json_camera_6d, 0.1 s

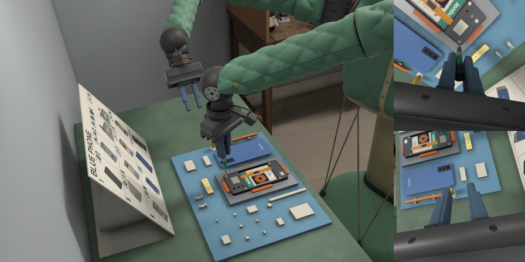R -10 -77 1229, 29 95 -13, -95 26 -19, 24. L 72 56 1100, 11 80 59, -69 49 -53, 12. Camera 829, -10 -80 -60
{"right": {"position": [-0.010, -0.077, 1.229], "rotation": [0.147, -0.178, -0.973, -0.946, 0.261, -0.190], "gripper": 0.024}, "left": {"position": [0.072, 0.056, 1.100], "rotation": [0.712, 0.356, -0.605, -0.694, 0.487, -0.531], "gripper": 0.012}}

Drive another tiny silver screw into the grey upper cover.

{"right": {"position": [-0.010, -0.077, 1.229], "rotation": [0.147, -0.177, -0.973, -0.946, 0.261, -0.191], "gripper": 0.024}, "left": {"position": [0.072, 0.056, 1.100], "rotation": [0.712, 0.356, -0.605, -0.694, 0.487, -0.531], "gripper": 0.000}}
